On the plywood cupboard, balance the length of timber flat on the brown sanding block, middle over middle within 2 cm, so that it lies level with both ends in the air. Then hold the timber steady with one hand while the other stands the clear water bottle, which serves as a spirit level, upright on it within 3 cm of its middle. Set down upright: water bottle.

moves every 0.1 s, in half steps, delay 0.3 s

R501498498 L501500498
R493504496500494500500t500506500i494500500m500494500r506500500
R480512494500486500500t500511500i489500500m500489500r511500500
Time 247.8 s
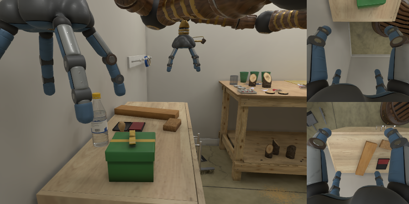C514 R540521532500600500421500439196t500390679i609500679m500609679r391500679e641465506 L458515331500600500579500561195t500610679i610500679m500390679r390500679e502465421

R466522491500476500500t500509503i486500504m500486504r514500504
R454530489500468500500t500498500i500500499m500500499r500500499
R445534489502464501500t500499499i500500499m500500499r500500499
R445534489502462501500
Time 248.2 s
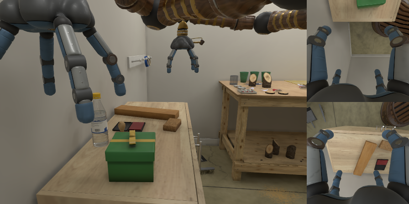C514 R536524531500600500428500431180t500400680i599500680m500599680r401500680e637466506 L458515331500600500579500561195t500610679i610500679m500390679r390500679e502465421

R445534489502462501500t500504499e437512491
R447534490502464501500t500512502i483500503m500483503r517500503e440512489
R447534490502464501500t500524502i465500502m500465502r535500502e441512487
R449534489502464501500t500498499i503500499m500503499r497500499
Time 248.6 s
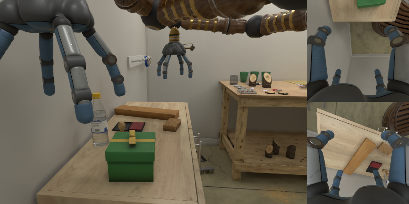C514 R524532530500600499451500413180t500400679i599500679m500599679r401500679e625470504 L458515331500600500579500561195t500610679i610500679m500390679r390500679e502466421

R447534488502462501500
R447532490502462501500
R447536490502464501500
R447534490501464503500t500499500
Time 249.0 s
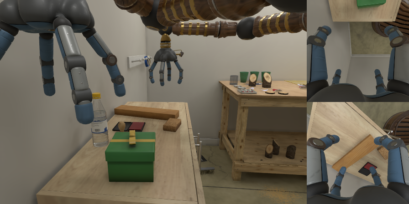C514 R512539528500600500477500403166t500405679i591500681m500591681r409500681e613472501 L458515331500600500579500561195t500610679i610500679m500390679r390500679e502466421

R447534490501464503500
R448536491502464501500
R449536489502462501500e427510466
R447534488502462501500
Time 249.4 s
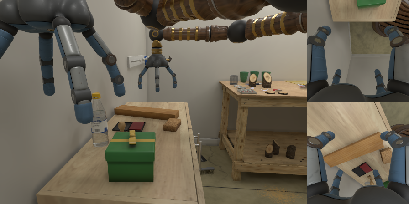C514 R500548526500600499505499400177t500401679i598500679m500598679r402500679e601477496 L458515331500600500579500561195t500610679i610500679m500390679r390500679e502466421

R453528491502468501500
R464524492502474501500
R478514495501484503500
R493504496501494503500
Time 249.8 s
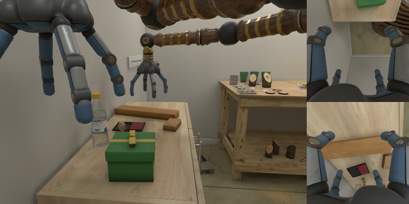C514 R488556524501600499533499406178t500401679i598500679m500598679r402500679e587479489 L458515330500600500579500561195t500610679i610500679m500390679r390500679e502465421

hold
R504496500502500501500
R504498500
hold
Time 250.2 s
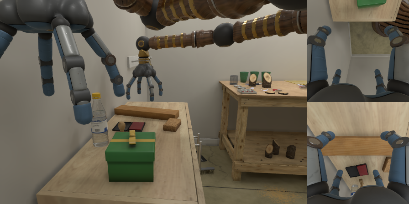C514 R485558523500600500540500408178t500401679i598500679m500598679r402500679e583480486 L458515330500600500579500561195t500610679i610500679m500390679r390500679e502465421

hold
hold
R505496496
hold
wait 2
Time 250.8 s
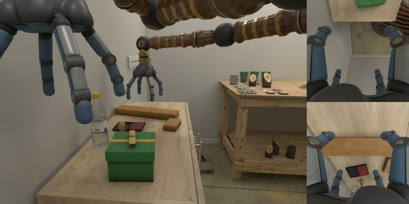C514 R485558524500600500540500408178t500401679i598500679m500598679r402500679e583480486 L458515330500600500579500561195t500610679i610500679m500390679r390500679e502465421

R504518497t500505500i497500500m500497500r503500500
R504542497t500507500i495500500m500495500r505500500
R503566499
R503576499i495500500m500495500r505500500
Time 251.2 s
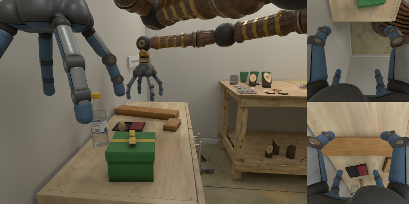C514 R485558524500600500540500408177t500401679i598500679m500598679r402500679e584481487 L458515330500600500579500561195t500610679i610500679m500390679r390500679e502465421

R503570499i495500500m500495500r505500500
R505556498t500501500i495500500m500495500r505500500e476524481
R504540497t500502500i495500500m500495500r505500500
R505526498t500503500i495500500m500495500r505500500
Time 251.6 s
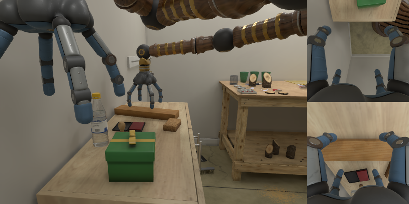C514 R485573524500600500540500408165t500408679i592500679m500592679r408500679e581489483 L458515331500600500579500561195t500610679i610500679m500390679r390500679e502465421

R505516498t500504500i495500500m500495500r505500500
R503510499t500504500i495500500m500495500r505500500
Rt500504500i495500500m500495500r505500500
Rt500504500i495500500m500495500r505500500
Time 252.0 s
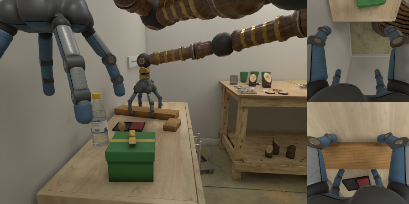C514 R485581524500600500540500408156t500411679i586500679m500586679r414500679e580492482 L458515330500600500579500561195t500610679i610500679m500390679r390500679e502465421

Rt500504500i495500500m500495500r505500500
Rt500504500i495500500m500495500r505500500
Rt500504500i495500500m500495500r505500500
Rt500504500i495500500m500495500r505500500
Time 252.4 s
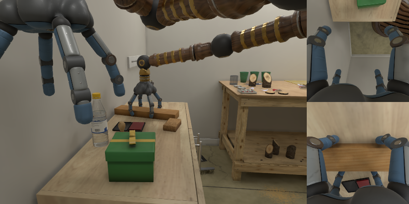C514 R485582524500600500540500408145t500416679i580500679m500580679r420500679e580492481 L458515330500600500579500561195t500610679i610500679m500390679r390500679e502465421

Rt500504500i495500500m500499500r505500500
Rt500504500i499500500m500501500r499500500
Rt500504500r499500500
Rt500505500
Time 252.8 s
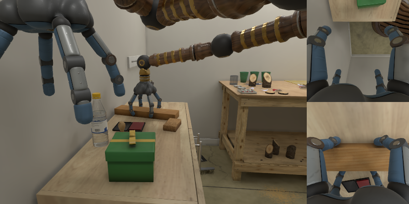C514 R485582524500600500540500408135t500421679i575500679m500576679r425500679e580492481 L458515330500600500579500561195t500610679i610500679m500390679r390500679e502465421

Rt500505500
Ri493500500m500492500r508499500
Rt500513499i478500498m500477498r523499498
Rt500523497i465500494m501463494r537499494
Rt500526496i464503492m503464493r538498492
Ri469508493m507469494r533493493
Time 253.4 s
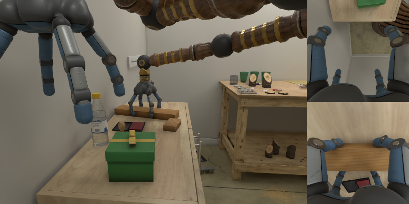C514 R485582524500600500540500408130t500426679i574500679m499576679r425501679e580492481 L458515330500600500579500561195t500610679i610500679m500390679r390500679e502465421

R506496497t500525495i472512493m511472494r531488493
Ri472513493m512471494r530485493
R506496497i472514494m513471494r530483493
Ri472515494r530482493
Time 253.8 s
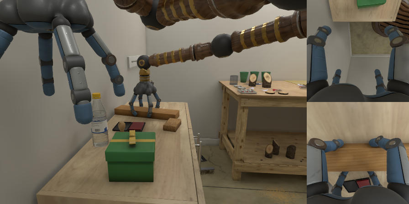C514 R485582524500600500540500408117t500430679i564493678m493566678r434508678e580492482 L458515330500600500579500561195t500610679i610500679m500390679r390500679e502465421

Ri472516493m514471493r530480492
Ri472517493m515471493r530479492
R506484497t500523496i472518493m516471494r530477492 L502500508t500494500i494500500m500506500r506500500e519494508
R508460493 L501502523501500503500t500489500i489500500m500511500r511500500e543472518
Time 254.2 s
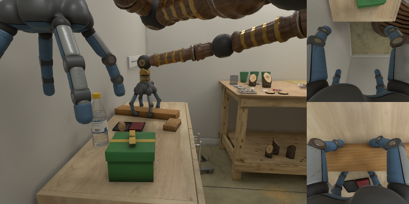C514 R486582524500600500540500408117t500430679i564493678m493566678r434508678e580492482 L458515330500600500579500561195t500610679i610500679m500390679r390500679e502465421

R517436484500502500500i471520493m517471494r530475492 L503502545502500505500t500489500i488500500m500512500r512500500e564476525
R528420469499504502500i471521492m518471493r530474492 L506504562501500507500t500491500i489500500m500511500r511500500e580502529
R532434465497514501500 L505506573501500507500t500494500i489500500m500511500r511500500
R524458472498526499500i471522492m520471493 L501506575501500507500t500495500i489500500m500511500r511500500
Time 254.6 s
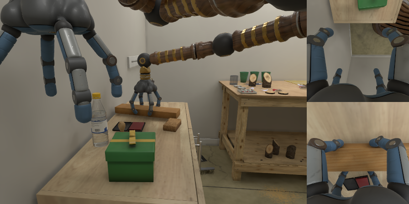C514 R487576522500600501539500408117t500430679i564494678m493567678r433507678e585489486 L457516336499600501579501561179t500599679i599500679m500401679r401500679e509461424

R518480475498532499500 L499508574501500507500t500494500i489500500m500511500r511500500
R518486471498536499500i471524492m521471493 L497510573502500508500t500493500i489500500m500511500r511500500
R523484465498536499500 L498510572502500508500t500492500i489500500m500511500r511500500
R526480459498536499500t499523496i470525491m523471493e521496511 L501508571503502506500t500492500i490500500m500510500r510500500e573520507
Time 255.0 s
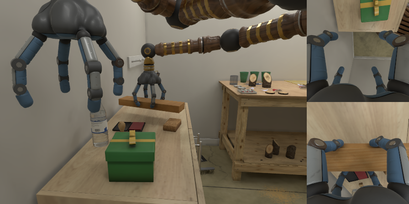C514 R492567516500600501524501403117t500430679i565494678m493567678r433507678e594486492 L457518353494600500579505561157t500591679i586500679m500414679r414500679e527466430

R529482459498536499500e524498510 L501508571503502506500t500491500i495500500m500505500r505500500e570518505
R529482459498534499500t499523496m524470492r529474492e522500509 L500508572502500508500t500491500i497500500m500503500r503500500e567522502
R529484459498534499500e525504509 L500508572501500507500t500501500e565526501
R529484459498534499500t499523496m525470492e523506508 L497508573501500507500t500495500i485500499m500515499r515500499e560524498
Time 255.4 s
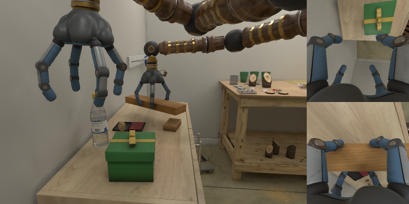C514 R497564509500600500499500400117t500430679i565495678m493567678r433507678e600486495 L456520367489599501579508561137t500582679i575500679m500425679r425500679e539470432

R529484459498536499500e521506507 L498510572503500506500t500500499i499500500m500501500r501500500
R528482456498536499500e521502507 L498510572503502506500t500496500
R527482458500534500500 L498508572502502508500t500497500
R527482458500534500500 L498508572502500508500
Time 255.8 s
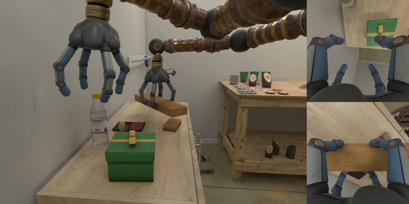C514 R503562501500600500472500404117t500430679i565494678m493567679r433507678e607486497 L456522384484599501578512562123t500576679i567500679m500433679r433500679e554475432

R529484459498536499500 L498508572502500508500
R527484458498536499500 L498508572502500508500
R527484458498534499500e514504503 L498510572502500508500
R528484456498534499500e514504503 L498510572503502506500
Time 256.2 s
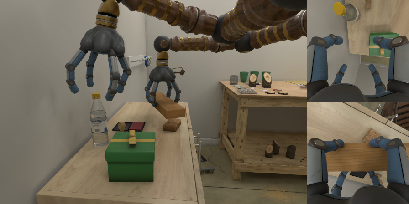C514 R510559491500600500444500417117t500430679i565494678m493567679r433507678e614488500 L455524403478598502577516562125t500573679i572500679m500428679r428500679e567481430

R528484456498534499500e514504503 L497508569503502506500
R528484456498534499500e512506502 L498508572502500508500
R523484460498532499500e511506501 L498508564
R520486467498526499500 L500506552502500505500
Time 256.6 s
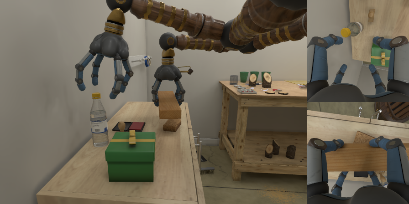C514 R516557483500600500426500433117t500430679i565494678m493567679r433507678e618488501 L454526417474597503577519562125t500573679i572500679m500428679r428500679e572484429

R512490477498518499500 L498504533
hold
R500494496t499523496m526470492r530474492 L498498499502502501500
Rt499523496i471524492
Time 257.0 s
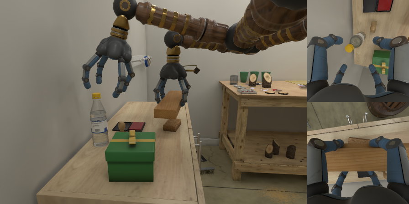C514 R521555476500600499412499452117t500430679i565494678m493567679r433507678e622490501 L454528432470595503575522562125t500573679i572500679m500428679r428500679e576487428

Rt499523495r530474491
R501494498t499523495
Rt499523495
R496494498t499523496 L499498493
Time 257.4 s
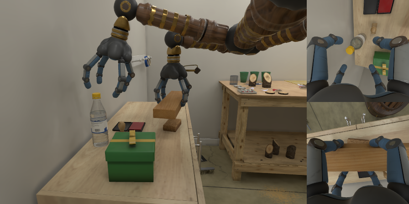C514 R521555475500600499412499452117t500430679i565494678m494567679r434507678e622490501 L454528432469595504576522562125t500573679i572500679m500428679r428500679e576487427

Rt499523496
Rt499523496
Rt499523496 L500498496
Rt499523496
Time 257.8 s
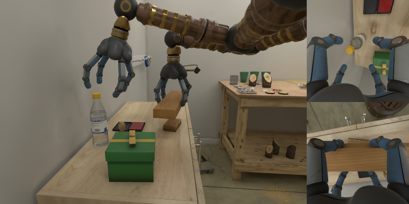C514 R520555476500600499412499452117t500430678i565494678m494567679r434507678e621490501 L454528431469595504576522562125t500573679i572500679m500428679r428500679e576487428

R501498498t499523496
R501512498t498523496
R501530498t498523496
R501550498t498523496
R501562498t498523496e499530493
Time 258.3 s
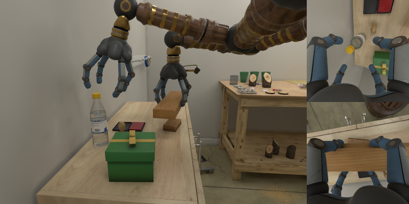C514 R521556476500600499412499452117t500430678i565494678m494567679r434507678e622491501 L454528431469595504576522562125t500573679i572500679m500428679r428500679e576487428

R502558496t498523495i471525491e499528493
R501544498t498523495e497522494
R502530496t498523496
R501518498t498523496
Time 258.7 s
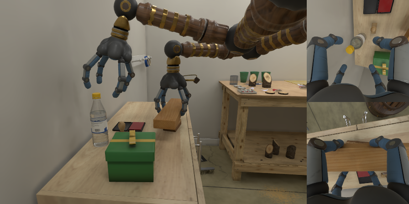C514 R521568476500600499412500452117t500430678i565494678m494567679r434507678e622496500 L454528431469595504576522562125t500573679i572500679m500428679r428500679e576487428

R499510497t498523496
R500504496501502498500t498523496
R500502496t498523496
R500502496500500500500t498523496
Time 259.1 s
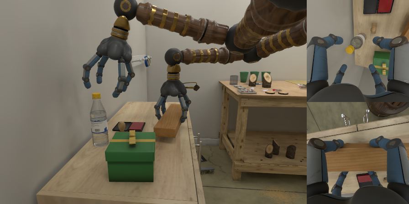C514 R521575476500600499412499452117t500430678i565494678m494567679r434507678e623500499 L454528431469595504576522562125t500573679i572500679m500428679r428500679e576487428

Rt498523496
Rt498523496
R499506497t499517498i476516495m516475495r525482495 L497502496t500497500i497500500m500503500r503500500e495496502
R499504497t499506499i492504499m504492499r508496499 L492518498t500495500i495500500m500505500r505500500e493504501
